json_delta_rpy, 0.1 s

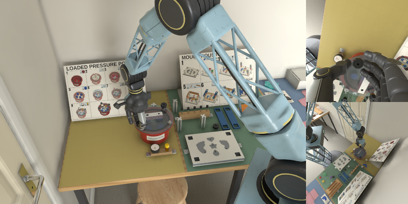R 681 -143 144, 0 0 -100, 83 -56 0, 33, tips 0 -29 176, 30 28 178, 0 27 178, -30 22 177. Camera 137 536 974, 43 -64 -64, -85 -53 -4

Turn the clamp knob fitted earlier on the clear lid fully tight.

{"arm": {"position": {"x": 0.4, "y": 0.0, "z": -0.5}, "rotation": {"roll": 0.0, "pitch": 0.1, "yaw": -0.7}, "grip": 0.16, "index": {"index_x": 0.0, "index_y": -2.9, "index_z": 0.0}, "middle": {"middle_x": 0.0, "middle_y": 3.4, "middle_z": 0.0}}}
